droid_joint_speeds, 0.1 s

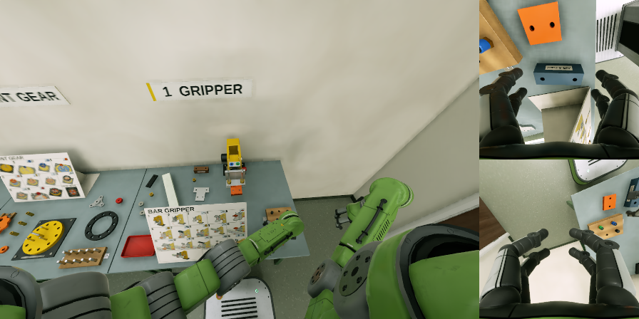R joints 50 -42 90 60 52 -138 -67, 300 -457 1020, 0 0 -100, 35 94 0, 32, tips 18 -24 147, 18 24 147, -18 24 147, -18 -24 146. L joints -61 16 38 17 19 -97 75, 331 -162 811, 8 24 -97, -95 32 0, 114, tips 18 65 146, 18 -65 146, -18 -64 147, -18 65 147. Torso joints 837. Base. Camera 110 -10 1681, 65 -6 -76, -9 -100 0

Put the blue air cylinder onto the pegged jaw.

[0.00, 0.01, -0.01, -0.01, 0.00, 0.00, 0.00, 0.75, 0.000, 0.000, 0.000, 0.000, 0.000, 0.000, 0.000, 0.000, 0.000, 0.000, 0.000, 0.000, 0.01, 0.27, -0.37, -0.08, -0.10, 0.23, -0.03, 0.09, 0.000, 0.000, 0.000, 0.000, 0.000, 0.000, 0.000, 0.000, 0.000, 0.000, 0.000, 0.000, 0.000, 0.000, 0.000, 0.00]
